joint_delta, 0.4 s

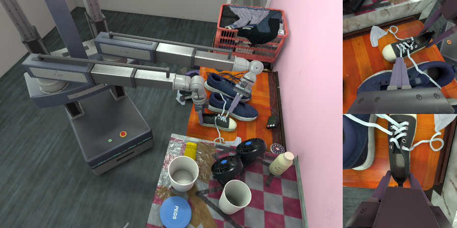R joints -49 177 155 -1 -78 5, 570 414 33, 15 14 -98, 69 -72 0, 49. L joints 44 171 169 34 -105 80, 629 547 74, 18 -57 -80, -88 -45 12, 0. Torso joints 356. Camera 1034 -57 912, -52 31 -80, 53 85 -1

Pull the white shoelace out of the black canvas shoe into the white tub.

R500500500502499500490 L501501501499499499500
